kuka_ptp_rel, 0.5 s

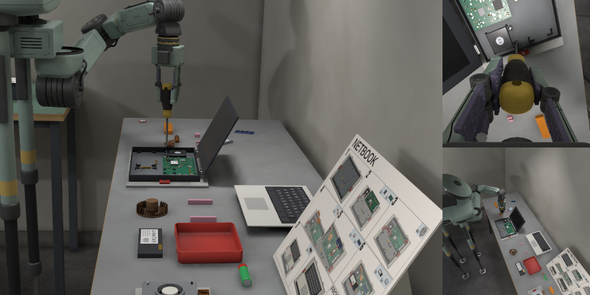R joints -81 106 58 129 -123 -103 53, 524 57 187, 0 0 -100, -94 34 0, 31. Torso joints 598. Base. Camera 486 -1881 592, 10 96 -28, 99 -9 4

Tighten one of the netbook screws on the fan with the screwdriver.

PTP_REL {A1 -0.05, A2 0.56, A3 0.56, A4 -0.46, A5 -0.08, A6 0.66, A7 56.79}
GRIP(21.3)
